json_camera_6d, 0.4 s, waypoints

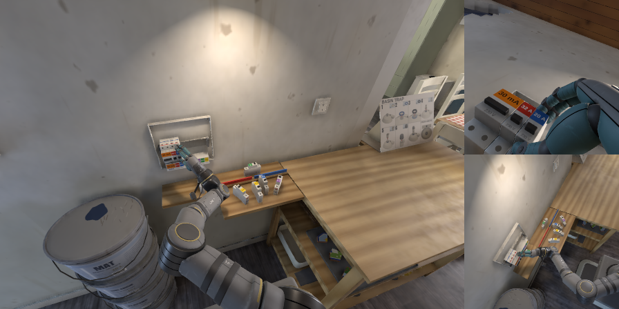R -203 -1 739, -72 -45 53, -9 -69 -72, 40, tips 18 14 104, 17 67 105, 4 66 104. Base. Head -17 38. Camera 1526, 0 -79 -62
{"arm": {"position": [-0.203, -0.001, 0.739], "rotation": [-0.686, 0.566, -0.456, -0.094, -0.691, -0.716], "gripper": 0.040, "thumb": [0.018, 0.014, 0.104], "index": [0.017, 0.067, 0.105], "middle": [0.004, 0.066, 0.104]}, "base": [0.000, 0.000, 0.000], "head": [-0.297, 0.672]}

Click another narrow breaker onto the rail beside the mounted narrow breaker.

{"arm": {"position": [-0.201, 0.004, 0.733], "rotation": [-0.698, 0.489, -0.523, 0.009, -0.724, -0.689], "gripper": 0.026, "thumb": [0.014, 0.029, 0.102], "index": [0.018, 0.059, 0.104], "middle": [0.003, 0.062, 0.104]}, "base": [0.000, 0.000, 0.000], "head": [-0.294, 0.671]}
